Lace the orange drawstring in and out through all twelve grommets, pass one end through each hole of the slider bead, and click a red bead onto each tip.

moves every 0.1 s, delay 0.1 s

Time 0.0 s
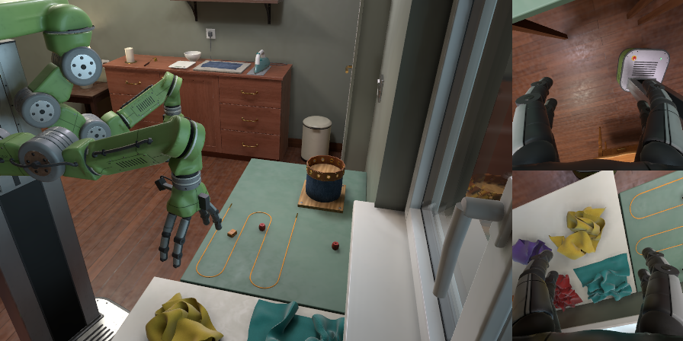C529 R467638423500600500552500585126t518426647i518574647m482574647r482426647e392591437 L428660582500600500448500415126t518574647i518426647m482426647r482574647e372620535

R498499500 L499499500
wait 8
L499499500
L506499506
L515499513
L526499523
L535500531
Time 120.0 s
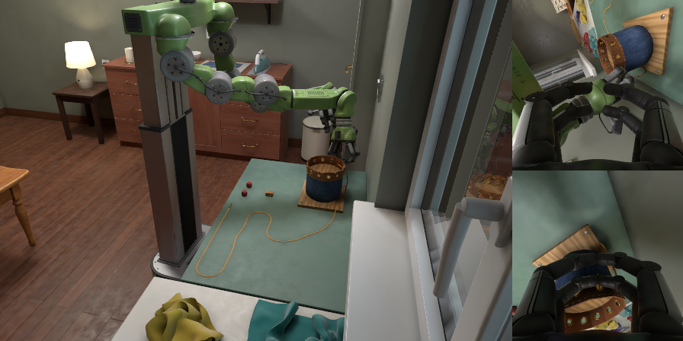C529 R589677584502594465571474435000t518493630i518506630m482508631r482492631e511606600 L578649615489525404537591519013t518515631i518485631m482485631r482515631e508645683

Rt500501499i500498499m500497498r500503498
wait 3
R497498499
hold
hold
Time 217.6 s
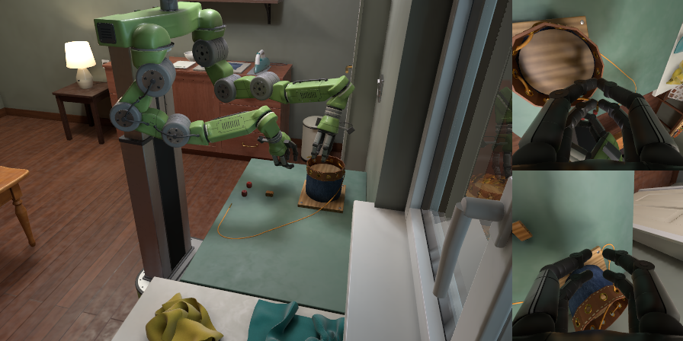C529 R536675588541585535543449574014t518485647i518515647m482516646r482485646e434631563 L561658564472591468464460416000t519504647i518494647m482492647r482508647e512609623

hold
Ri500501500m500500501
Rt500490503i500510503m500509503r500491503
R499500501t500470505i500530505m500529505r500471505
Rt500456503i500547502m500547502r500453502
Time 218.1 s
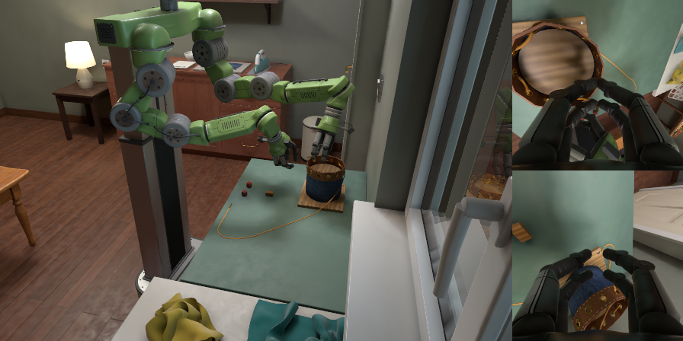C529 R536675588541585535544449574018t518483647i518517647m482517647r482483647e434631563 L561658564472591468464460416000t519504647i518494647m482492647r482508647e512609623

Rt500453497i500548497m500548497r500452497
Rt500470495m500533495r500467495
Rt500484496
Rt500495498
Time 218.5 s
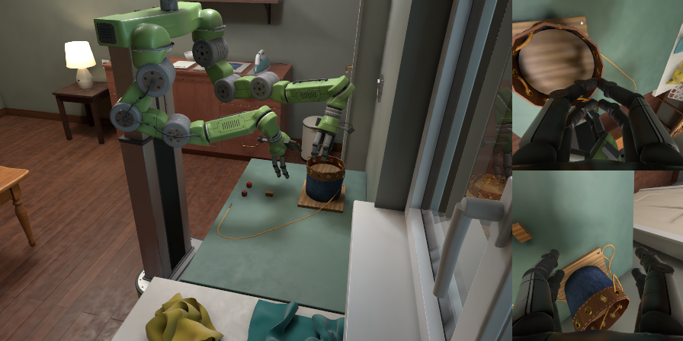C529 R536676588541585535544449574114t518435650i518564650m482564650r482436649e434631563 L561658564472591468464460416000t519504647i518494647m482492647r482508647e512609623

Ri500502499
hold
hold
hold
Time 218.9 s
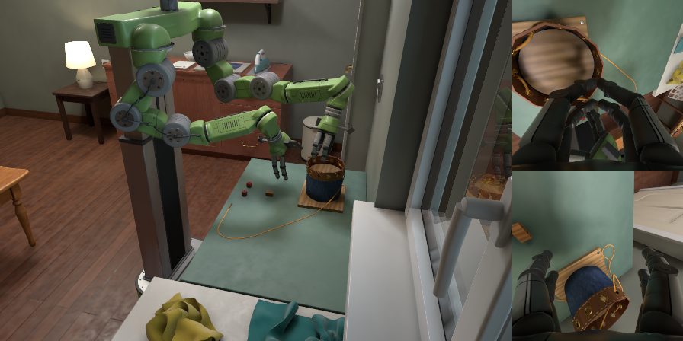C529 R536676588541585535544449574126t518426647i518574647m482574647r482426647e434631563 L561658564472591468464460416000t519504647i518494647m482492647r482508647e512609623

Rt500505500i500496500m500496500r500504500 L499499501502500498500
Rt500511500i500490500m500490500r500510500 L500499502504501497500
Rt500512500i500489500m500489500r500511500 L500499503505501496500
Rt500510499i500489499m500490499r500510499 L500499503506501496500
